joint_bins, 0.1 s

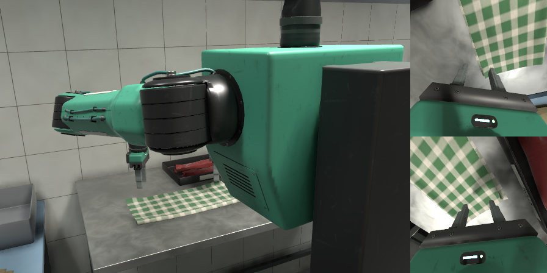R joints 75 32 -93 87 80 -79 -2, 619 -154 67, -4 1 -100, 85 -53 -4, 50. L joints 83 17 -106 62 93 -72 -78, 710 113 67, -3 0 -100, -84 54 2, 50. Torso joints 748. Base. Camera -440 480 567, 84 -47 -27, -49 -87 -3

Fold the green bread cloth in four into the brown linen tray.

127 128 128 134 125 127 149 116 130 126 125 129 130 131 117 116 129 128 128 128
